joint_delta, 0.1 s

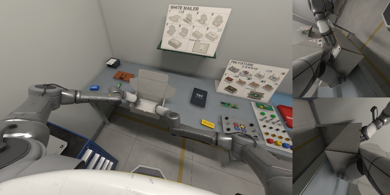R joints 36 32 -81 89 -25 -39 24, 620 -41 830, 74 -22 -63, 25 97 -4, 6, tips 18 45 134, 24 66 134, 6 68 134, -11 67 131. L joints 48 53 -84 94 66 -16 -49, 650 208 835, 51 2 -86, 6 100 5, 10, tips 17 -41 133, 25 -65 134, 7 -70 135, -11 -67 131. Torso joints 857. Base. Head 10 50. Camera 130 14 1551, 63 11 -77, 17 -99 0

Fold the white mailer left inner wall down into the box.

R493495505489476507506494t501517494i500496499m501497500r500498500 L347471660504243512546497t500496499i500500500m500500500r500500500 T499 B500500500 E500500
